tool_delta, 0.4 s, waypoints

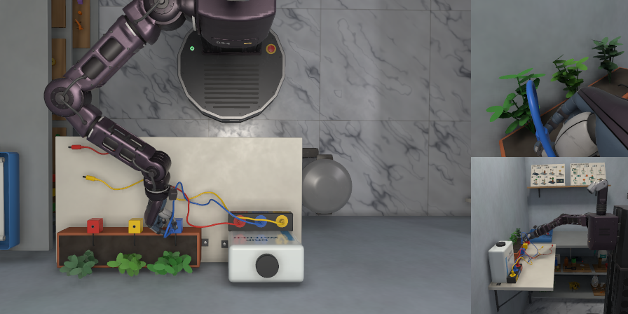R -154 1048 -221, 53 57 -63, -77 0 -64, 3, tips 13 29 104, 13 50 105, 6 37 53, -9 34 48, -18 34 43. Base. Camera 1207, 2 100 -2, 100 -2 0

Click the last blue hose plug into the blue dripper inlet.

R483500514498494497497t503520492i504480491m500500500r500500500l500500500 B500500500
